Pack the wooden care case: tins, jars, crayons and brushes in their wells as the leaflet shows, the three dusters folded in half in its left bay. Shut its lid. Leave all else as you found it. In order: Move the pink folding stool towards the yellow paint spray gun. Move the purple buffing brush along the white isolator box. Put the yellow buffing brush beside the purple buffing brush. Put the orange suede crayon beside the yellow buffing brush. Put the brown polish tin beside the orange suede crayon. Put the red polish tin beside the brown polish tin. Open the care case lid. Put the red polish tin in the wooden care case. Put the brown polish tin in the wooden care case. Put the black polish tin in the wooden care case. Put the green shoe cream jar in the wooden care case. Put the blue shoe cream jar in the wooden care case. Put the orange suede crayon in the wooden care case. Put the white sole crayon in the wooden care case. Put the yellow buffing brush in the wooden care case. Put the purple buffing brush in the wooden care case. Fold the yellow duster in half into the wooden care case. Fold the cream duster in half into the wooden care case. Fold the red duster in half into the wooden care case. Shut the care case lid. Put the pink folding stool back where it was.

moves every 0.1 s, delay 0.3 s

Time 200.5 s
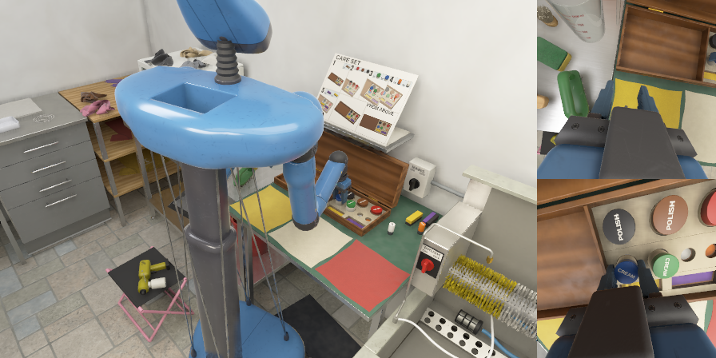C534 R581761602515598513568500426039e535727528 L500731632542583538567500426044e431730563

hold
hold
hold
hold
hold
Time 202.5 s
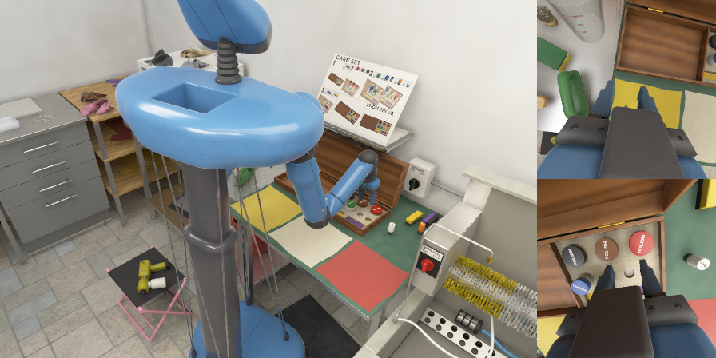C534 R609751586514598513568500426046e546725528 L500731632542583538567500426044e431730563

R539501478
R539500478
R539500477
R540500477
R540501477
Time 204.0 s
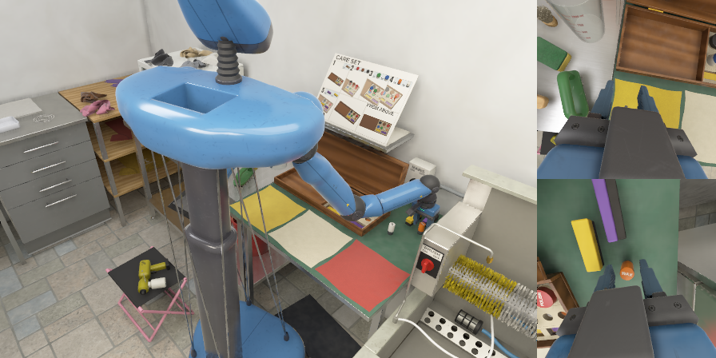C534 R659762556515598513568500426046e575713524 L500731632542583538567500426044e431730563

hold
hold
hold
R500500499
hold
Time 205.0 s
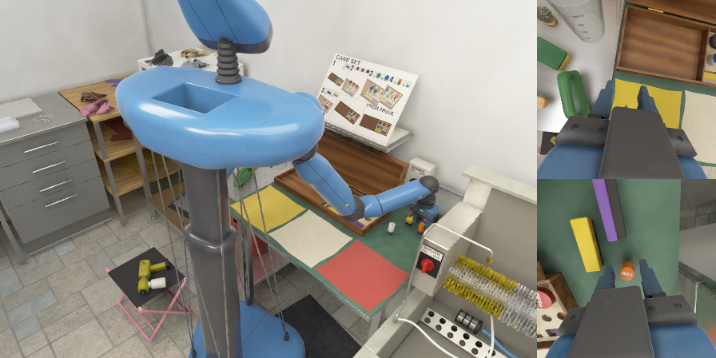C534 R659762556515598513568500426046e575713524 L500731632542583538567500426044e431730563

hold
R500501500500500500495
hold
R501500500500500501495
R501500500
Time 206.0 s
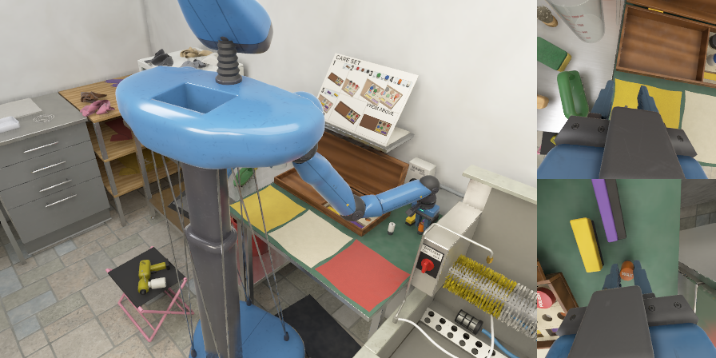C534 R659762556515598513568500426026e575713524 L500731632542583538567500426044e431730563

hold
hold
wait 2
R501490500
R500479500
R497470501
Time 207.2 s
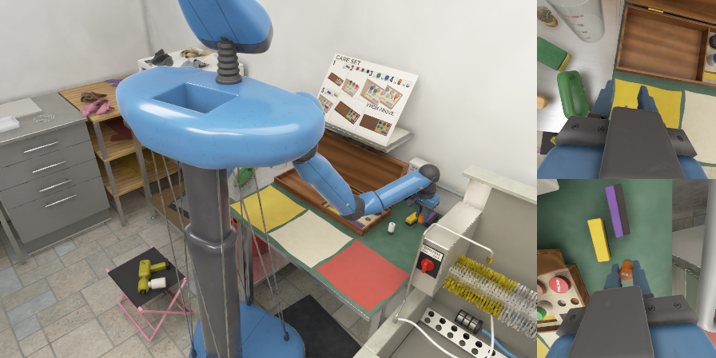C534 R654748558515598513568500426023e573714525 L500731632542583538567500426044e431730563

R461501514
R462501513
R462501513
R462501514
R462501514
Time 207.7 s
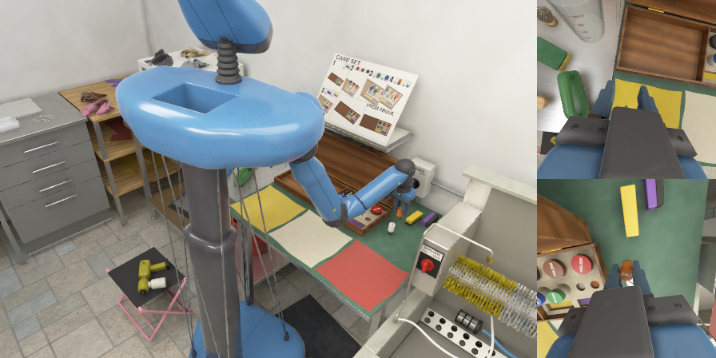C534 R632748565515598513568499426023e558722525 L500731632542583538567500426044e431730563

R463502513
R468507511
R475514508
R486518504
R495517502
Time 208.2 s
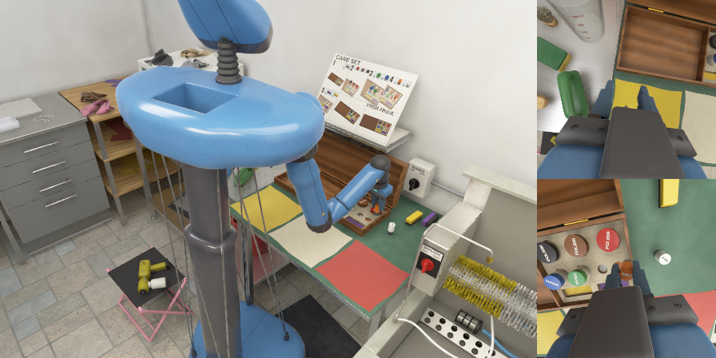C534 R612749572515598513568499426023e545726523 L500731632542583538567500426044e431730563

R500511501
R501504500
hold
hold
hold
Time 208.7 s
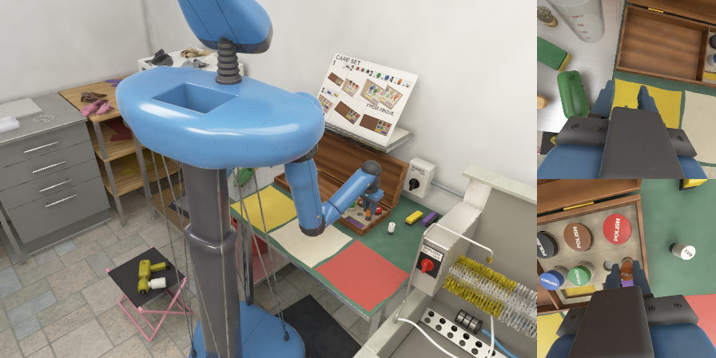C534 R608756574515598513568500426023e540728521 L500731632542583538567500426044e431730563

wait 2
R501502500
R501503500
R500503500
R500503500
hold
R501502500
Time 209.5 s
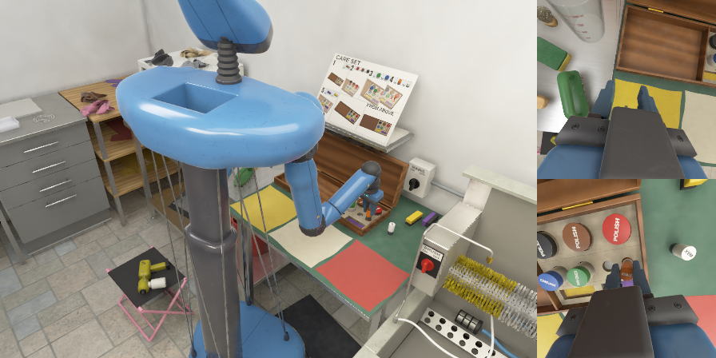C534 R608756573514598513568500426023e540728521 L500731632542583538567500426044e431730563

R501502500
R500502500
R500502500
R501502500
R501502500
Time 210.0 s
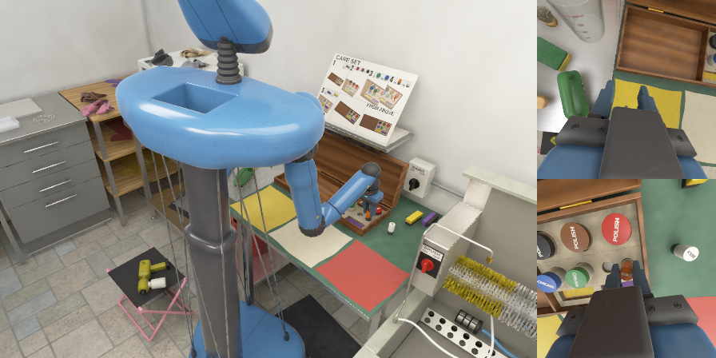C534 R608758574515598513568500426023e540728520 L500731632542583538567500426044e431730563

R501502500
R500502500
R500502500
R500502500
R501502499
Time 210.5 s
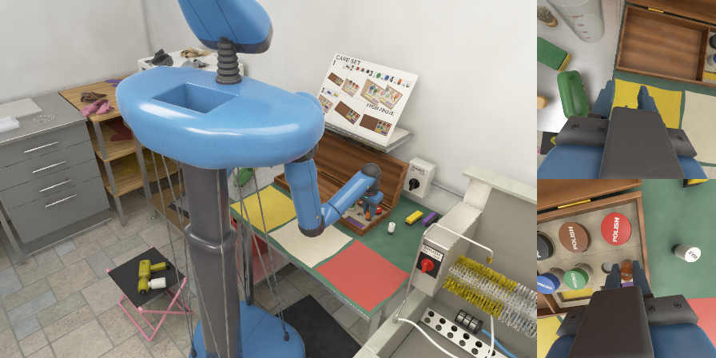C534 R608759574514598513568500426023e540728520 L500731632542583538567500426044e431730563

hold
hold
hold
R500501500500500500519
hold
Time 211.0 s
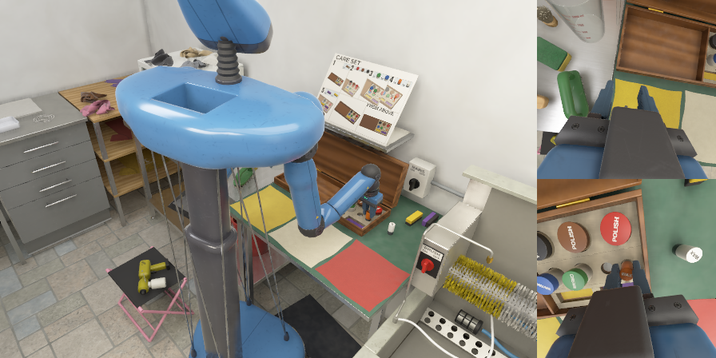C534 R608760573514598513568500426023e539728520 L500731632542583538567500426044e431730563

hold
hold
R501501500
hold
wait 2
R500491500
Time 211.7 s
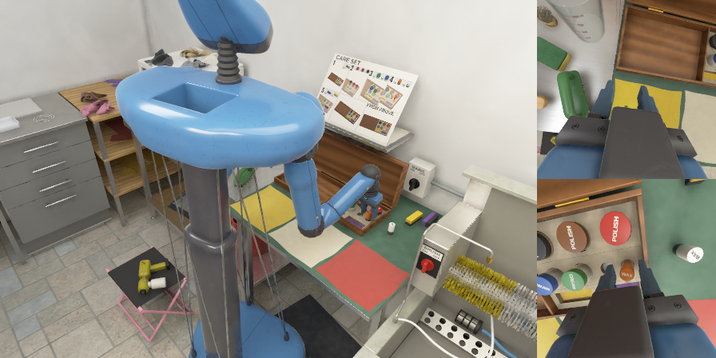C534 R608760573514598513568500426042e539728520 L500731632542583538567500426044e431730563

R501483499
R507480495
R513482489
R519489484
R524497480
R525501478
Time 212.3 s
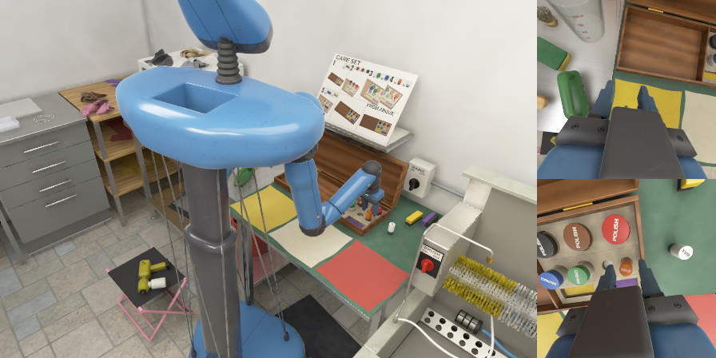C534 R610753572515598513568500426042e542727521 L500731632542583538567500426044e431730563

R525501478
R524503479
R522507480
R515515487
R508522494
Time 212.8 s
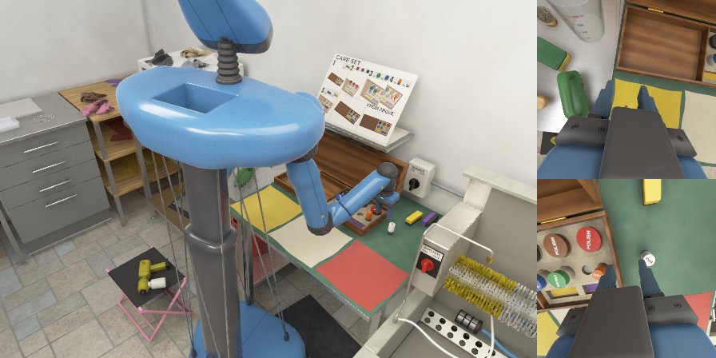C534 R623752561514598514568500426042e549726520 L500731632542583538567500426044e431730563

R503521498
R501516499
R500509500
hold
hold
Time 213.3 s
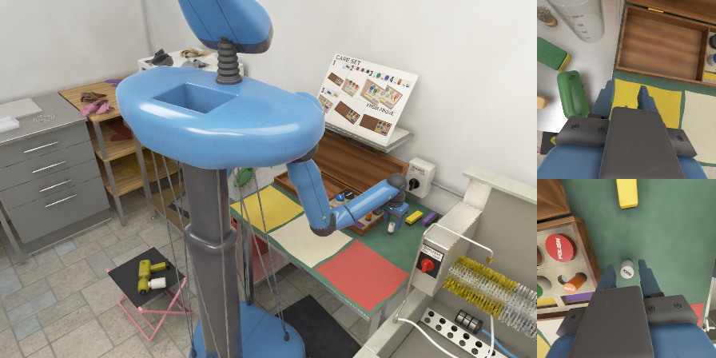C534 R628760556514598513568500426042e549726519 L500731632542583538567500426044e431730563

hold
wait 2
R499499500
hold
R500500500
hold
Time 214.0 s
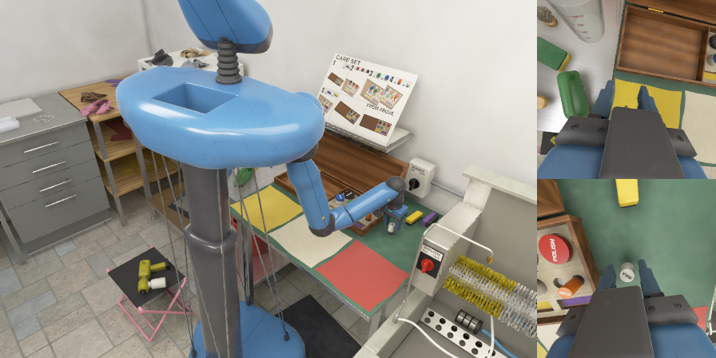C534 R628762556515598513568500426042e549726518 L500731632542583538567500426044e431730563

hold
R501500500500500500495
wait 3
R500500500500500500495
hold
R500501500500500500495
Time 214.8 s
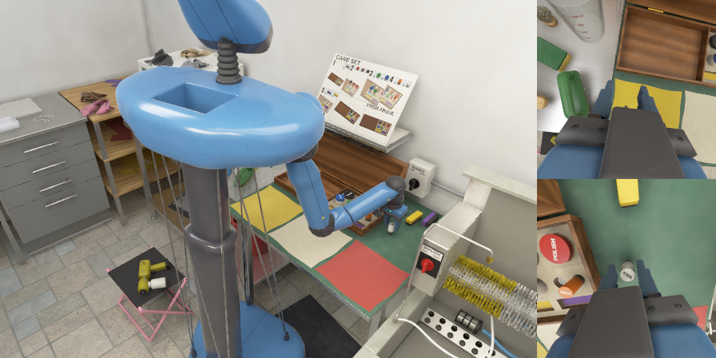C534 R628762556515598513568500426037e549726518 L500731632542583538567500426044e431730563

hold
R500500500500500500495
hold
R501500500500500500495
hold
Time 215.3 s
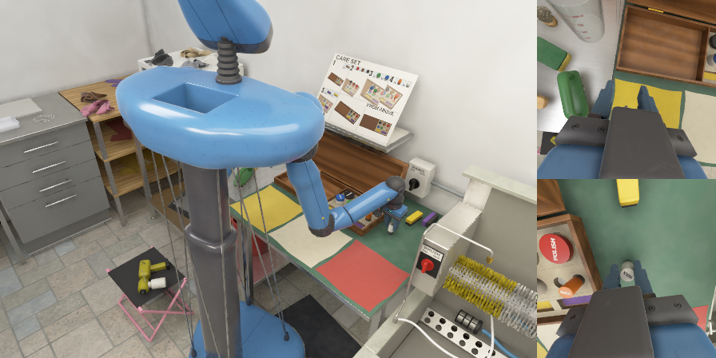C534 R628762556515598513568500426024e548726518 L500731632542583538567500426044e431730563

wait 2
R500490500
R500479500
R500470500
R498466502
R489474511
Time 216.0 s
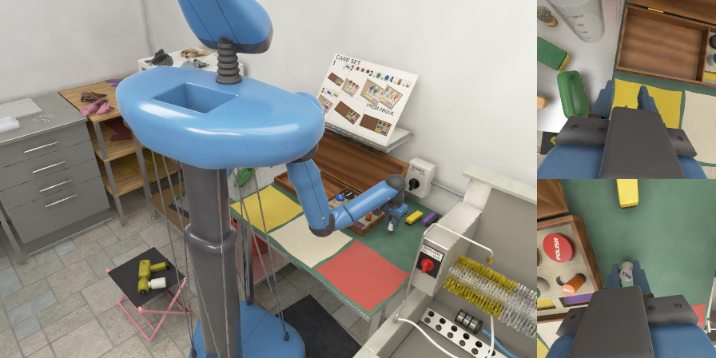C534 R628759556515598513568500426023e549726519 L500731632542583538567500426044e431730563

R480486520
R474495526
R472499527
R472501526
R472501527
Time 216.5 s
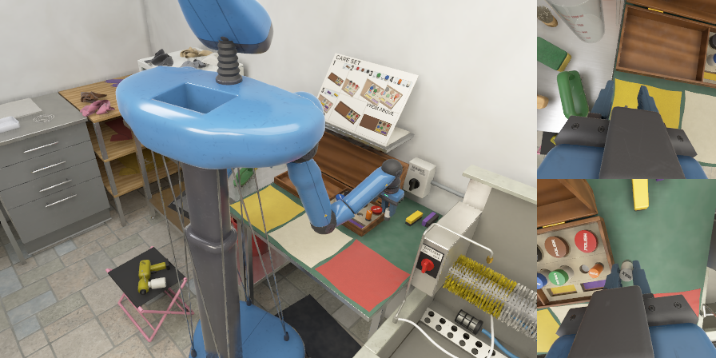C534 R622746562515598513568500426023e550725521 L500731632542583538567500426044e431730563

R472501527
R474503525
R481512519
R487521513
R493522506
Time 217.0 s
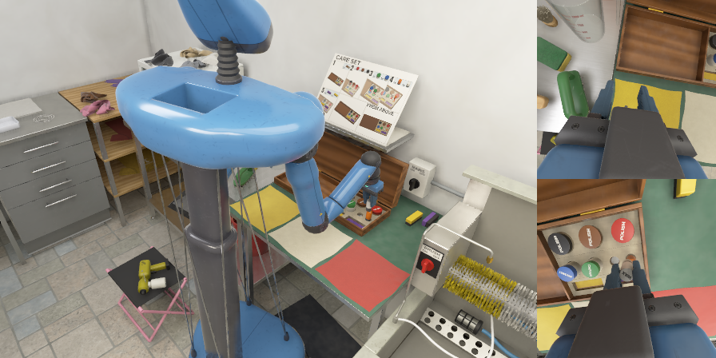C534 R604747578515598513568499426023e542727524 L500731632542583538567500426044e431730563

R498518502
R500510500
R501503500
R501500500
hold
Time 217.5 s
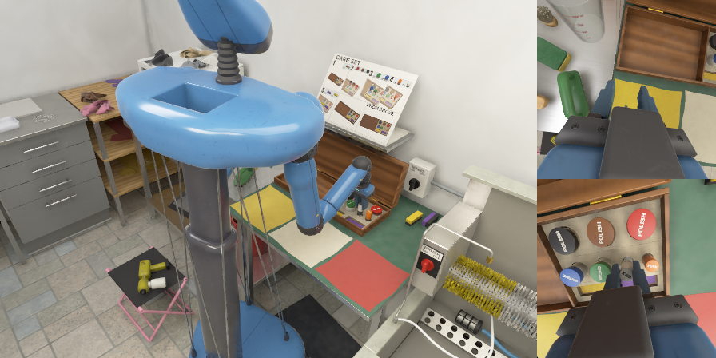C534 R600756581515598513568500426023e538728522 L500731632542583538567500426044e431730563

hold
R501501500
R501502500
R501503500
R500503500
R500503500
hold
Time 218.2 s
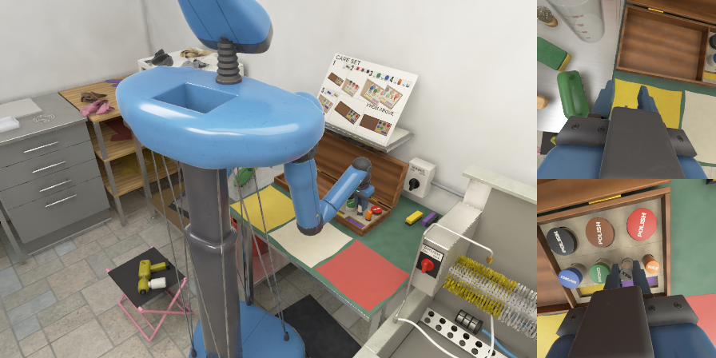C534 R601757582515598513568500426023e538728522 L500731632542583538567500426044e431730563

R500502499
hold
R501502500
R501502500
R500502500
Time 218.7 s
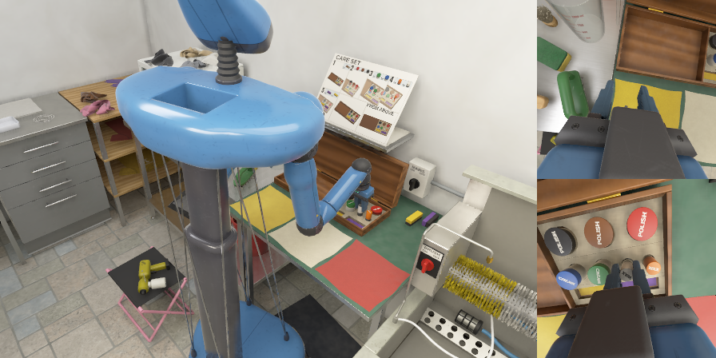C534 R601758581515598513568500426023e538728521 L500731632542583538567500426044e431730563

R500502500
R500502500
R500502500
R501502500
R501502500
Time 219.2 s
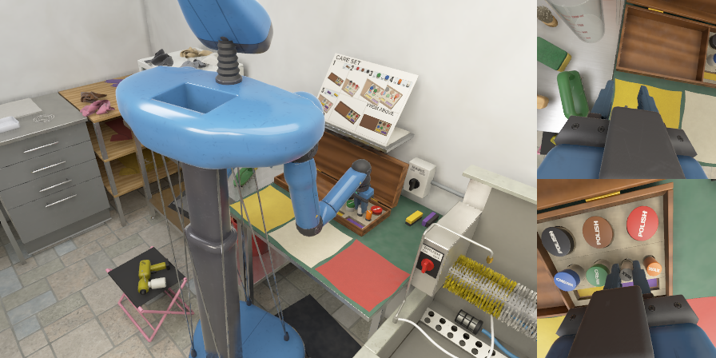C534 R601759581515598513568500426023e538728521 L500731632542583538567500426044e431730563

hold
R500501500
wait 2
R500501500500500500510
R500501500500500500508
hold
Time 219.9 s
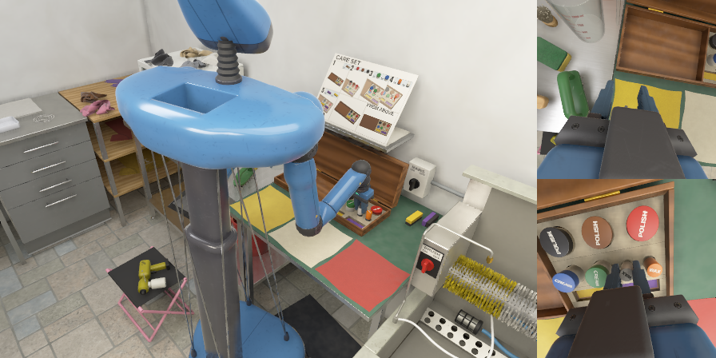C534 R601760582515598513568500426023e538728521 L500731632542583538567500426044e431730563

hold
hold
hold
hold
hold
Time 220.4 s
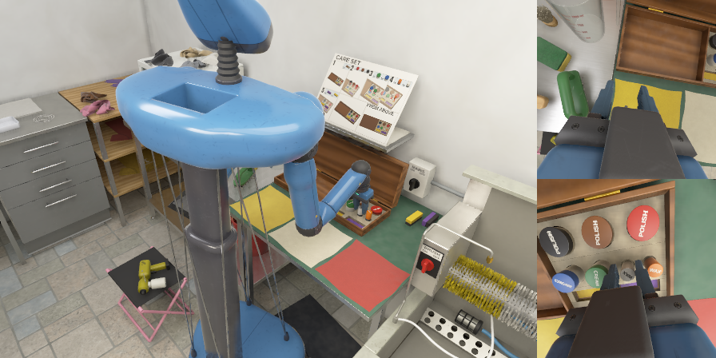C534 R601760582515598513568500426031e537728521 L500731632542583538567500426044e431730563

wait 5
R500499500 L500498500
R500492500e500492500 L500492500e500492500
R501484500e500483500 L501484500e500483500
R501479500e501478500 L501478500e500479500
R500479499e500479500 L500479499e500479500
R500482499e500480500 L500482499e499480499
R500490500e500488500 L501490500e499488499
hold
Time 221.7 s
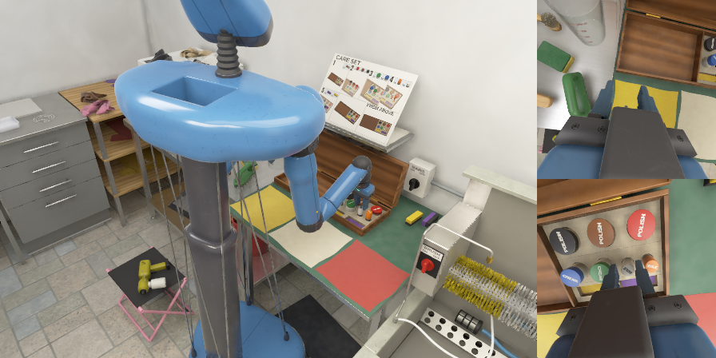C534 R601754582515598513568500426031e538722521 L500725632542583538567500426044e431724564

R501501500
hold
hold
R502500499500500501511
R509500497
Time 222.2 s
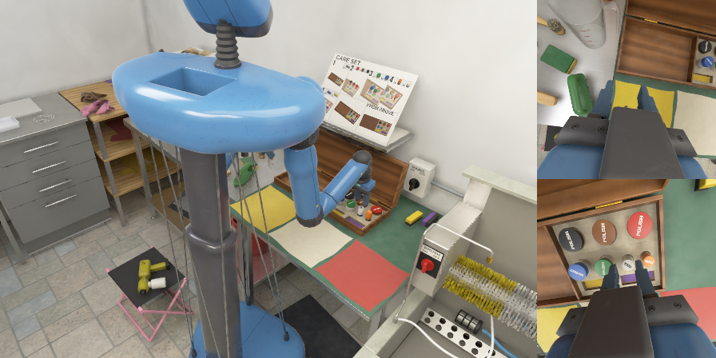C534 R601749581515598513568500426031e537717521 L500720632542583538567500426044e431719563

R519501494500501501500 L500500500
R530502491499501501500
R536503490499501501500
R538502489499502501500
R538502488499502501500
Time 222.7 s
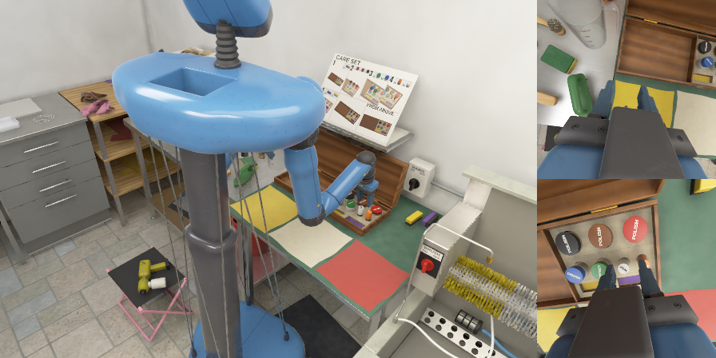C534 R606749580514598513567501426042e542716523 L500720632542583538567500426044e431719563

R538502489
R537502489499501501500
R538503490499502501500
R539504493
R538506498499501500500
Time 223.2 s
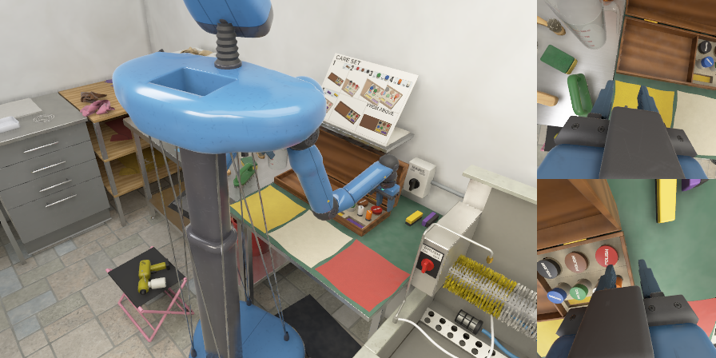C534 R625751574512599511565501424042e553712526 L500720632542583538567500426044e431719563

R537508503
R537509507
R536511508
R527517507
R516523506
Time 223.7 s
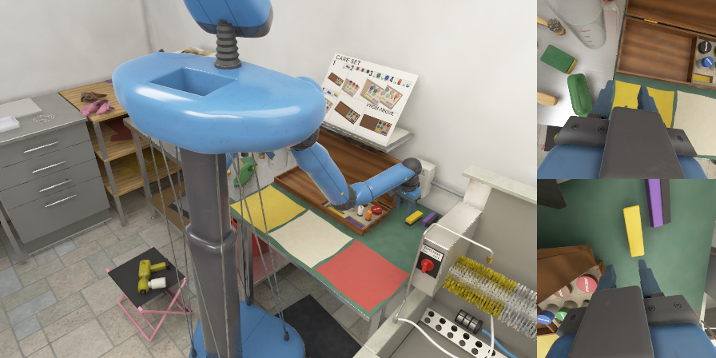C534 R648754573511599509564500423042e572701532 L500720632542583538567500426044e431719563

R507523504
R502518502
R499510501
hold
R500500500
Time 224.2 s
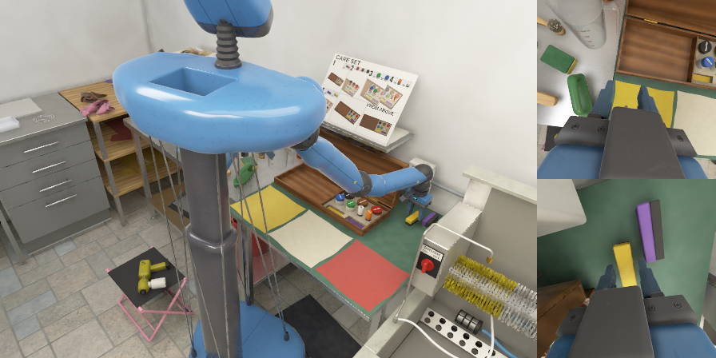C534 R658764576511599509564500423042e581693536 L500720632542583538567500426044e431719563

hold
hold
R500500500500500500494
hold
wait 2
R501501500500500500494
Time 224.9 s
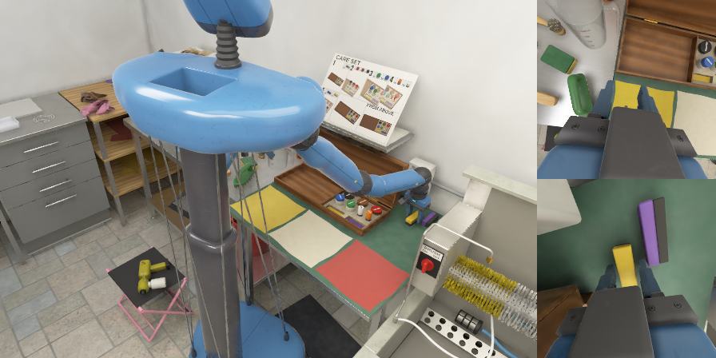C534 R658766576511599509564500423042e581693536 L500720632542583538567500426044e431719563

hold
R501500500500500500494
hold
R500500500500500500494
hold
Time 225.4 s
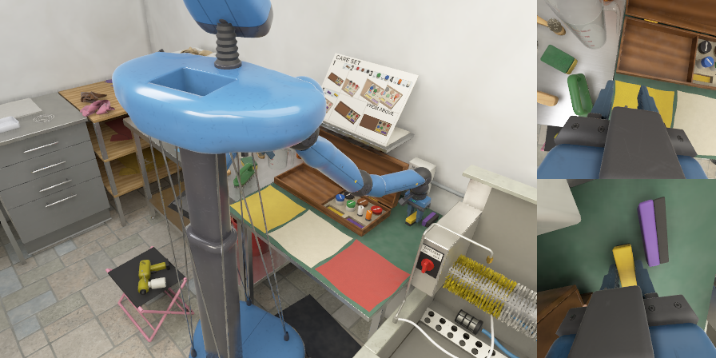C534 R658766576511599509564500423028e581693536 L500720632542583538567500426044e431719563

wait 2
R499489498
R496479495
R488478487
R480479479500499500500
R475485475500495501500
R473491474500491501500
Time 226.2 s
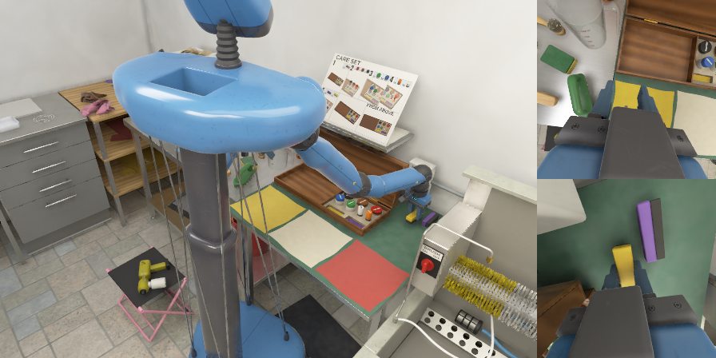C534 R657760574512599509564500423027e577698533 L500720632542583538567500426044e431719563

R474495476500488500500
R475498479500486500500
R476499480500486501500
R476499481500486501500
R477499483500486500500
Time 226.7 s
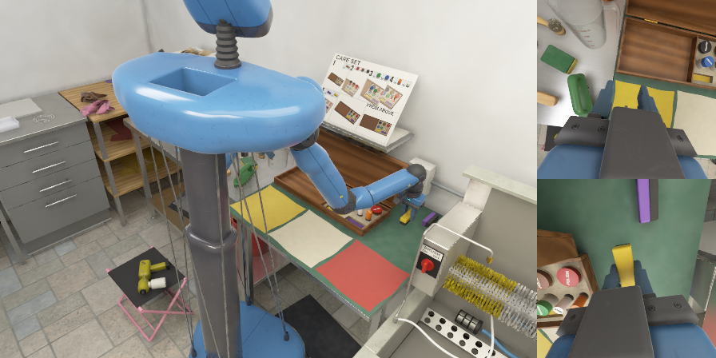C534 R644754562511599511573500431027e565707525 L500720632542583538567500426044e431719563

R478499486500486500500
R481499492500486500500
R484500498500486500500
R485500501500486501500
R485500502500486501500
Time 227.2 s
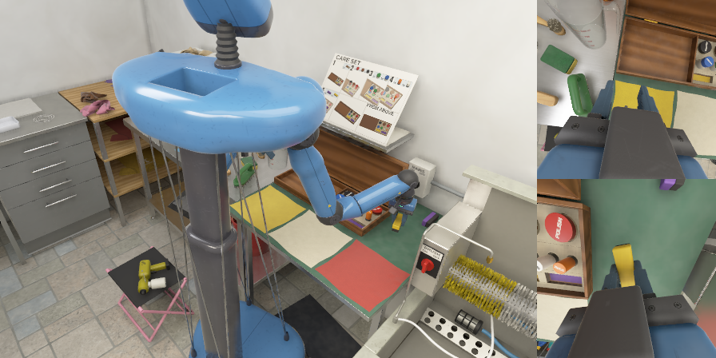C534 R631753553507599514588500453027e554713519 L500720632542583538567500426044e431719563

R485500502500486500500
R485500501501486500500
R485501501501486500500
R485500502500486500500
R485500502500486501500
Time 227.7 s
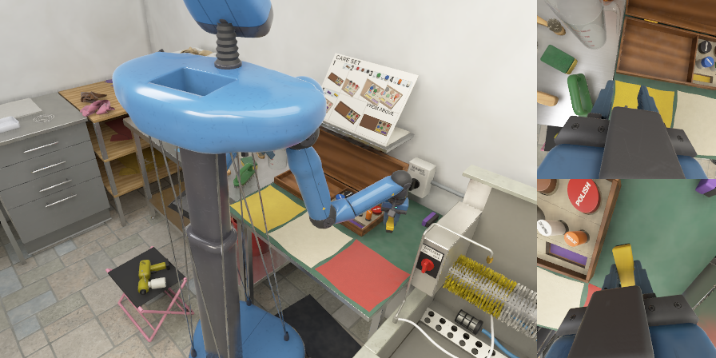C534 R622753552503599515598500479027e548715517 L500720632542583538567500426044e431719563

R485500502501486500500
R485500502501486500500
R485500501500486500500
R485500501500487500500
R485500503500487500500
